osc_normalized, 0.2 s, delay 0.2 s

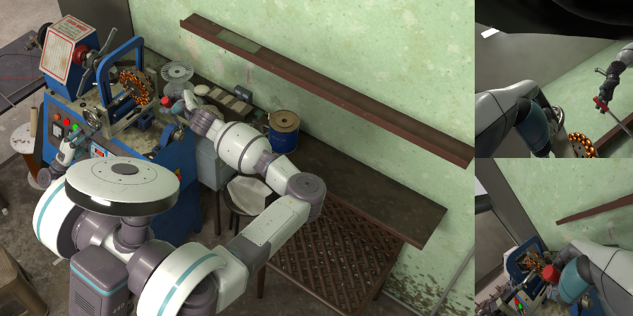R 628 442 275, -29 81 -51, 93 36 4, 30, tips 22 38 152, 30 83 154, 6 94 156. L 432 656 161, 97 -14 19, 21 15 -97, 0, tips 30 -55 100, 25 -63 155, 8 -54 93. Camera -345 -656 1699, 50 40 -77, 61 -79 0

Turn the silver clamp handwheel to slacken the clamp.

[0.008, -0.038, 0.034, 0.000, 0.000, 0.000, 0.23, 0.000, -0.006, 0.002, 0.000, -0.008, 0.003, 0.000, -0.023, -0.002, -0.004, 0.064, 0.195, 0.000, 0.000, 0.000, 1.00, 0.000, 0.000, 0.000, 0.001, 0.006, -0.002, 0.000, 0.000, 0.000]
